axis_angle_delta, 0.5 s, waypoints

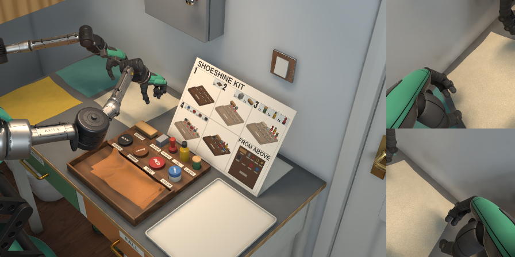R 700 -65 82, 0 1 -100, 99 16 0, 34, tips 15 22 125, 23 71 126, 6 71 125, -10 40 66, -21 39 60. L 692 138 82, -1 0 -100, -99 15 1, 33, tips 15 -23 124, 24 -71 125, 6 -71 125, -10 -40 66, -22 -39 59. Base. Camera -165 -1253 1172, 51 57 -65, 75 -66 1

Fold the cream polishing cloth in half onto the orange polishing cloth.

right position: 1.0 0.5 -5.6; rotation: -0.56 -0.83 -0.06 0.5; gripper: 3.4; thumb: 0.0 0.0 0.0; middle: 0.0 0.0 0.0; ring: 0.0 0.0 -0.1; little: 0.0 0.0 0.0
left position: 1.0 0.7 -5.5; rotation: 0.19 -0.97 0.18 0.3; gripper: 3.4; thumb: 0.0 0.0 0.0; index: 0.0 0.0 -0.1; middle: 0.0 0.0 0.0; ring: 0.0 0.0 0.0; little: 0.0 0.0 0.0
base: 0.0 0.0 0.0
